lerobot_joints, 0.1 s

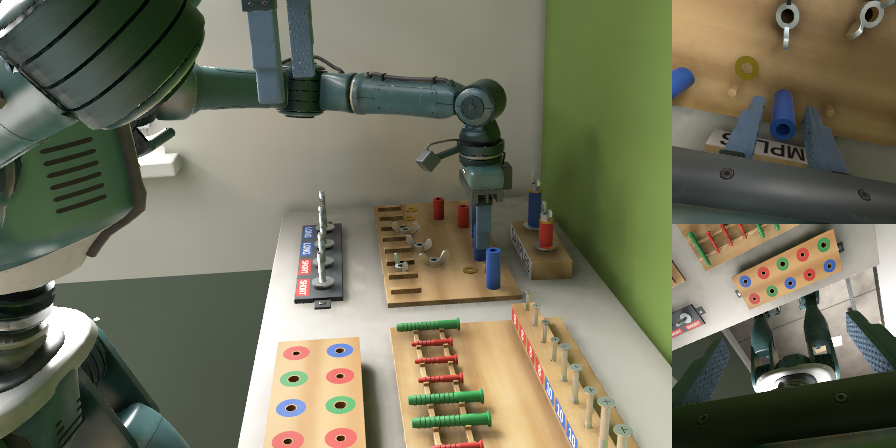R joints 113 20 -68 97 -62 115 -92, 349 -50 1229, 0 0 -100, 0 -100 0, 110. L joints 71 56 -73 78 79 -88 31, 518 386 898, 0 0 -100, -18 98 0, 36. Torso joints 402. Base. Camera 512 -681 1333, -19 92 -36, 98 18 -7
{"right_j1.pos": 113.3, "right_j2.pos": 19.9, "right_j3.pos": -67.9, "right_j4.pos": 96.8, "right_j5.pos": -62.0, "right_j6.pos": 115.0, "right_j7.pos": -92.3, "right_grip.pos": 100, "left_j1.pos": 70.5, "left_j2.pos": 55.6, "left_j3.pos": -73.2, "left_j4.pos": 78.0, "left_j5.pos": 79.2, "left_j6.pos": -88.4, "left_j7.pos": 31.1, "left_grip.pos": 33, "t1.pos": 401.8, "forward.pos": 0.0, "left.pos": 0.0, "turn_left.pos": 0.0}

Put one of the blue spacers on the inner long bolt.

{"right_j1.pos": 113.3, "right_j2.pos": 19.9, "right_j3.pos": -67.9, "right_j4.pos": 96.8, "right_j5.pos": -62.0, "right_j6.pos": 115.0, "right_j7.pos": -92.3, "right_grip.pos": 100, "left_j1.pos": 69.6, "left_j2.pos": 55.4, "left_j3.pos": -73.3, "left_j4.pos": 77.6, "left_j5.pos": 78.8, "left_j6.pos": -87.3, "left_j7.pos": 30.9, "left_grip.pos": 33, "t1.pos": 401.9, "forward.pos": 0.0, "left.pos": 0.0, "turn_left.pos": 0.0}
